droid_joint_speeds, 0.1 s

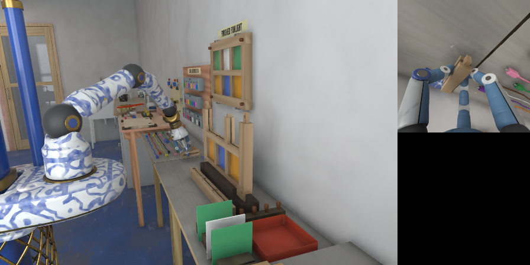R joints -40 62 10 66 -31 43 -24, 546 426 842, 30 1 -96, 1 100 1, 10, tips 0 -26 145, 4 4 145, -5 4 146. Torso joints 565. Base. Camera 231 -914 1263, 27 94 -22, 96 -29 -4

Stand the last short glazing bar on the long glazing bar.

[0.09, -0.46, -0.07, 0.58, 0.16, -0.35, 0.48, 0.80, 0.000, 0.000, 0.000, 0.000, 0.000, 0.000, 0.000, 0.000, 0.000, -0.001, 0.000, 0.000, 0.00]
